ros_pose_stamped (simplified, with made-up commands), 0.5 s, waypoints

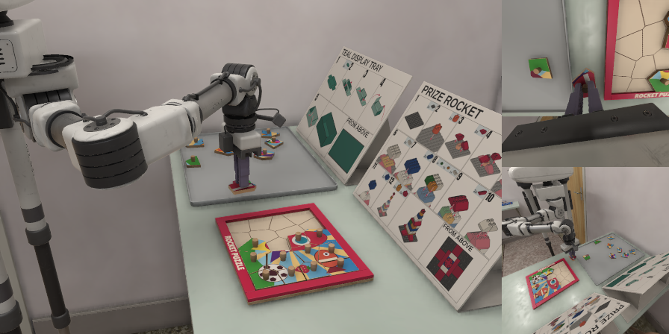R 625 -56 74, 0 0 -100, 23 -97 0, 11. Base. Camera 472 -994 526, 17 90 -41, 98 -19 -2
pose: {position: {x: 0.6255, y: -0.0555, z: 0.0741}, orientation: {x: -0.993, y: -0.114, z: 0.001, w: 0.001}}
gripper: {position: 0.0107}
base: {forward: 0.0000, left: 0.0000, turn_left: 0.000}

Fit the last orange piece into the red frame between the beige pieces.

pose: {position: {x: 0.6462, y: -0.1469, z: 0.0723}, orientation: {x: -0.897, y: -0.442, z: -0.001, w: 0.000}}
gripper: {position: 0.0000}
base: {forward: 0.0000, left: -0.0001, turn_left: 0.000}
